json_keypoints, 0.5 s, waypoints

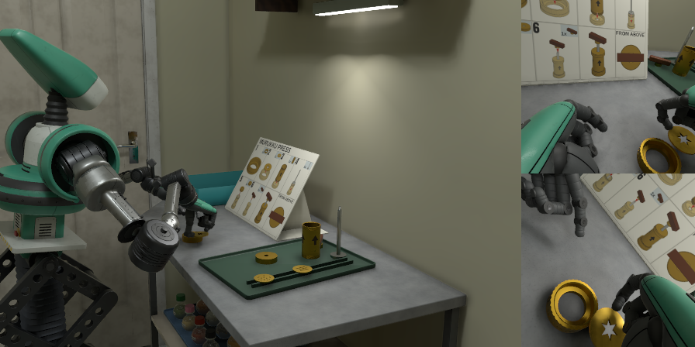R 413 -148 878, 1 0 -100, 96 27 0, 29, tips 16 17 107, 16 77 108, 6 45 63, -11 43 56, -22 42 51. L 432 -12 899, -14 -71 -69, -98 20 -1, 53, tips 15 0 124, 15 -93 125, 6 -44 74, -10 -40 66, -21 -39 60. Base. Camera -368 -1594 1424, 56 80 -21, 82 -57 0
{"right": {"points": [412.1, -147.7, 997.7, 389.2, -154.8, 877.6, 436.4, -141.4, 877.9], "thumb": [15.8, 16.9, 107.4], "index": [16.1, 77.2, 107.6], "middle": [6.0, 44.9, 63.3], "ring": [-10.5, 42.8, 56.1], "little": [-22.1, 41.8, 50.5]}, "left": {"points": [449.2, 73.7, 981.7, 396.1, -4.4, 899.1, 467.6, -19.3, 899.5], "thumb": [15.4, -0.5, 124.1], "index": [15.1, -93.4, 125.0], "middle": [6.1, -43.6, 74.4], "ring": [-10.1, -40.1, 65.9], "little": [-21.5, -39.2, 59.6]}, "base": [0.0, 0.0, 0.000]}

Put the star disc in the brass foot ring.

{"right": {"points": [412.2, -100.2, 998.3, 397.0, -106.7, 878.2, 427.9, -92.9, 878.3], "thumb": [16.7, 22.4, 105.5], "index": [17.0, 70.8, 105.8], "middle": [6.0, 44.9, 63.2], "ring": [-10.7, 43.0, 56.1], "little": [-21.7, 41.8, 50.4]}, "left": {"points": [449.2, 73.8, 981.6, 396.0, -4.3, 899.1, 467.7, -19.2, 899.5], "thumb": [15.3, -0.4, 124.1], "index": [15.1, -93.6, 125.0], "middle": [6.1, -44.0, 74.4], "ring": [-10.2, -40.1, 66.0], "little": [-21.2, -39.3, 59.7]}}
